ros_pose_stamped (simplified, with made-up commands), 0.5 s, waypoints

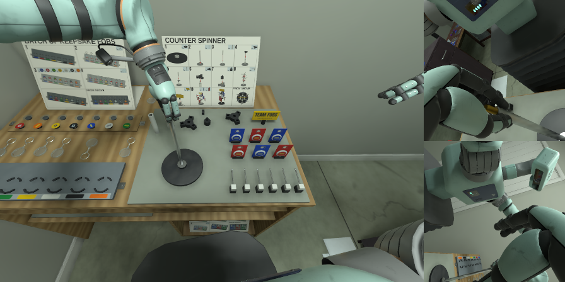R 314 -411 351, 14 58 -80, -56 71 43, 81, tips 13 -10 103, 18 89 104, 3 90 105. L 420 30 267, 0 -1 -100, 88 48 0, 4, tips 14 -31 105, 20 -48 105, 5 -47 106. Base. Head -10 48. Camera 111 -16 552, 60 -12 -79, -18 -98 1
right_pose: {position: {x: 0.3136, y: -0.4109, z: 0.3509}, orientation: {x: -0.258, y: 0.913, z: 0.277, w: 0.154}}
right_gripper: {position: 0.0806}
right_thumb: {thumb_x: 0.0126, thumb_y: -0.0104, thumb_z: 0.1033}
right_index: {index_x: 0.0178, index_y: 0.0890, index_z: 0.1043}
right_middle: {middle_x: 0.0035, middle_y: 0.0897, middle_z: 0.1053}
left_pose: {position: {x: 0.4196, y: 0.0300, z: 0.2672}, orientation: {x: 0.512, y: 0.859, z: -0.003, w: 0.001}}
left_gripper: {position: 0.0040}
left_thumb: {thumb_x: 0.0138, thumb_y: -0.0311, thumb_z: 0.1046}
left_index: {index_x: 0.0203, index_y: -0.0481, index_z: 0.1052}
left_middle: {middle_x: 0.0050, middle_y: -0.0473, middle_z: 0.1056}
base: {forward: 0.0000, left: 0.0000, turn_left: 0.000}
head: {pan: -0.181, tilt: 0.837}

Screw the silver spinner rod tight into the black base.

right_pose: {position: {x: 0.3133, y: -0.4109, z: 0.3511}, orientation: {x: -0.258, y: 0.913, z: 0.277, w: 0.154}}
right_thumb: {thumb_x: 0.0126, thumb_y: -0.0103, thumb_z: 0.1033}
right_middle: {middle_x: 0.0034, middle_y: 0.0896, middle_z: 0.1053}
left_pose: {position: {x: 0.4193, y: 0.0290, z: 0.2679}, orientation: {x: 0.885, y: 0.466, z: 0.000, w: -0.001}}
left_gripper: {position: 0.0000}
left_thumb: {thumb_x: 0.0136, thumb_y: -0.0411, thumb_z: 0.1016}
left_index: {index_x: 0.0193, index_y: -0.0425, index_z: 0.1035}
left_middle: {middle_x: 0.0048, middle_y: -0.0420, middle_z: 0.1035}
